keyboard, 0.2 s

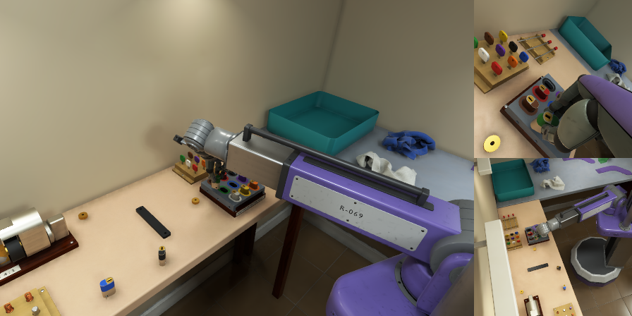R -18 582 795, -1 100 0, 55 1 84, 12, tips 14 34 122, 23 61 123, 6 61 122, -8 28 65, -17 31 56. Base. Camera 684, 4 54 84, 100 -8 0

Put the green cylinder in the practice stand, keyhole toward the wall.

> d17 f6 w4 e6 x12
